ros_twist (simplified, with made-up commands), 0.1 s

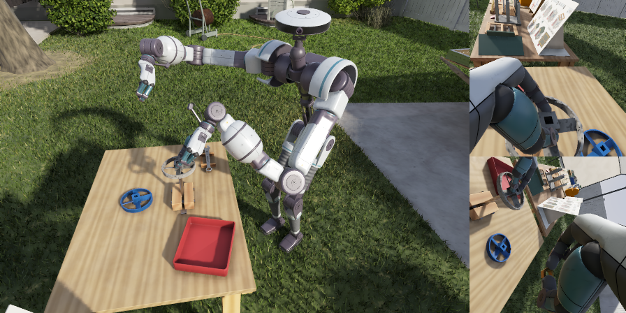R 779 -327 1242, 57 -9 -82, 28 96 9, 5, tips 24 39 133, 27 72 136, 9 56 78. L 781 8 1089, 57 -34 -75, -51 -86 0, 15, tips 19 -33 153, 23 -79 155, 9 -56 79. Base. Camera 1174 859 1786, -51 -63 -59, -78 62 1

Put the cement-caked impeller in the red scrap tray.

right_twist: {linear: {x: 0.000, y: 0.000, z: 0.000}, angular: {x: 0.00, y: 0.00, z: 0.00}}
right_gripper: {position: 0.000}
right_thumb: {thumb_x: 0.000, thumb_y: 0.000, thumb_z: 0.000}
right_index: {index_x: 0.000, index_y: 0.000, index_z: 0.000}
right_middle: {middle_x: 0.000, middle_y: 0.000, middle_z: 0.000}
left_twist: {linear: {x: 0.000, y: 0.000, z: 0.000}, angular: {x: 0.00, y: 0.00, z: 0.00}}
left_gripper: {position: 0.012}
left_thumb: {thumb_x: -0.057, thumb_y: 0.248, thumb_z: 0.068}
left_index: {index_x: -0.039, index_y: -0.236, index_z: 0.083}
left_middle: {middle_x: 0.000, middle_y: 0.000, middle_z: 0.000}
cmd_vel: {linear: {x: 0.000, y: 0.000}, angular: {z: 0.00}}
